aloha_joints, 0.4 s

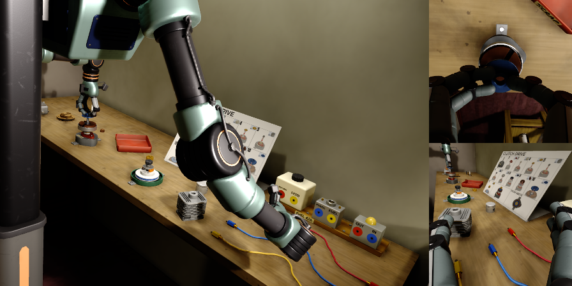R joints -4 32 51 -49 84 135, 406 -322 138, 49 87 -7, 87 -48 14, 126, tips 0 -75 146, 12 74 147, -12 74 147. L joints -2 44 86 44 -85 87, 402 498 116, 0 1 -100, 0 -100 -1, 13, tips 0 17 129, 12 -14 130, -12 -14 130. Torso joints 945. Base. Camera -410 -789 599, 75 57 -33, 65 -75 17
[-0.041, 0.764, 1.498, 0.760, -1.479, 1.525, 0.11, 0.000, 0.017, 0.129, 0.012, -0.014, 0.130, -0.012, -0.014, 0.130, -0.073, 0.557, 0.882, -0.863, 1.462, 2.363, 1.00, 0.000, -0.075, 0.146, 0.012, 0.074, 0.147, -0.012, 0.074, 0.147, 0.945, 0.000, 0.000, 0.000]

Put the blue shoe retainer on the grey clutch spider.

[-0.036, 0.736, 1.465, 0.733, -1.457, 1.504, 0.00, 0.000, 0.013, 0.128, 0.012, -0.010, 0.127, -0.012, -0.009, 0.128, -0.072, 0.556, 0.881, -0.864, 1.463, 2.363, 1.00, 0.000, -0.075, 0.146, 0.012, 0.074, 0.147, -0.012, 0.074, 0.147, 0.945, 0.000, 0.000, 0.000]
